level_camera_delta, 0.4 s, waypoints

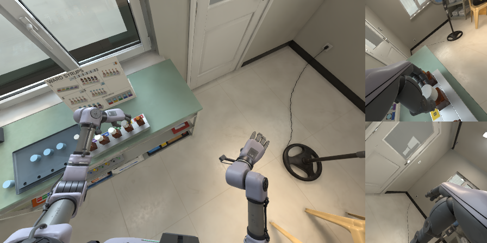R 325 671 142, 42 85 33, 49 -51 70, 96, tips 15 -12 123, 26 105 124, 5 106 125, -16 106 122, -40 102 103. L -351 781 290, -1 100 -1, -88 -2 -48, 39, tips 15 -19 125, 23 -74 126, 5 -74 126, -11 -40 62, -27 -38 56. Base. Camera 916, 0 93 36, 100 0 0

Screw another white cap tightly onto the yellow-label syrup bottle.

R500500500500500500500t500500500i500500500r500500500 L502500502502397499499t500499500i501500500m500500500r500500504l500501503 B500500500
